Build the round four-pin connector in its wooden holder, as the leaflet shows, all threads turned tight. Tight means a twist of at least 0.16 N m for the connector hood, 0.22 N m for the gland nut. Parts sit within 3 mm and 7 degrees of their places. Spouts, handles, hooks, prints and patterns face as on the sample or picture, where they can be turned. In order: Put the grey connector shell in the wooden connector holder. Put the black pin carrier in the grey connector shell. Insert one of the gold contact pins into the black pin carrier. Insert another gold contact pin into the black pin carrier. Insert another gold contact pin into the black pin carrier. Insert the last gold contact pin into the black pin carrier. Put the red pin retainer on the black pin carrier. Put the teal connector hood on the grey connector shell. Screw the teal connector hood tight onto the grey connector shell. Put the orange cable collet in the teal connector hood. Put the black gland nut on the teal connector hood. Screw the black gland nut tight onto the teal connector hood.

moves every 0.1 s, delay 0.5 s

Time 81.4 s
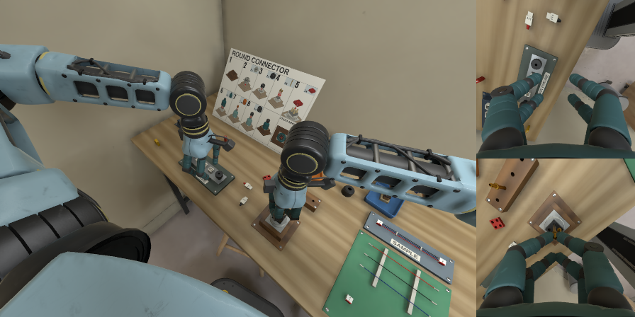C550 R527610301500600500505500400001t519491630i519508631m481506630r481494630e595552265 L477603329500600500465500406040t518528631i519472631m481472631r481528631e406530308

R500506500
R500506500
R501507499
R501507499
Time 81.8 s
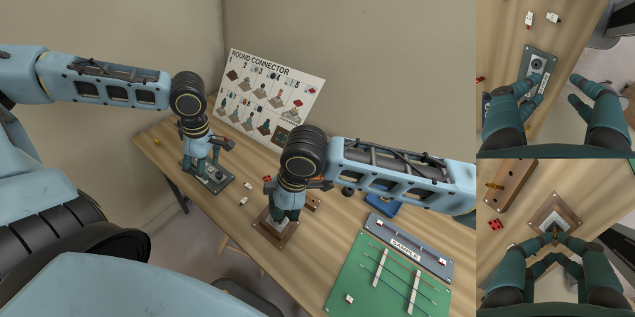C550 R527612301500600500505500400001t519491630i519508631m481506630r481494630e595554265 L477603329500600500465500406040t518528631i519472631m481472631r481528631e406530308

R501507499
R501507499
R501507499
R500507499
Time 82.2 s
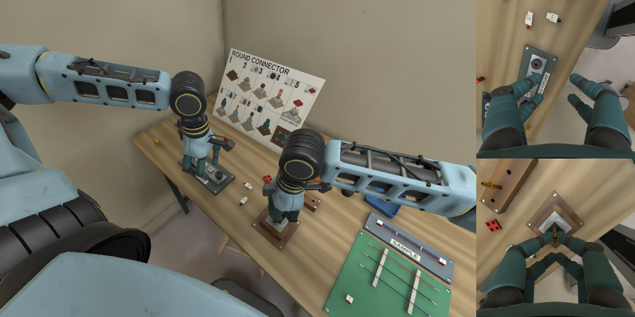C550 R527615301500600500505500400001t519491630i519508631m481506630r481494630e595555265 L477603329500600500465500406040t518528631i519472631m481472631r481528631e406530308

R500506499
R500506499
R500506499
R501506499
